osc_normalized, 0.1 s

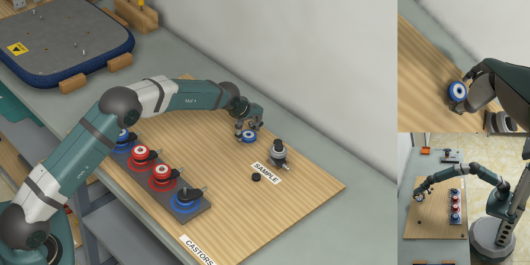R 719 306 35, 0 0 -100, 92 40 0, 39, tips 15 9 124, 15 83 125, 6 43 74. Base. Camera 174 -992 1264, 22 72 -66, 96 -29 0

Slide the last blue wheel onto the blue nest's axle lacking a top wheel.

[0.001, 0.001, -0.008, 0.000, 0.000, 0.000, 0.32, 0.000, 0.000, 0.000, 0.000, 0.000, 0.000, 0.000, 0.000, 0.000, 0.000, 0.000, 0.000]
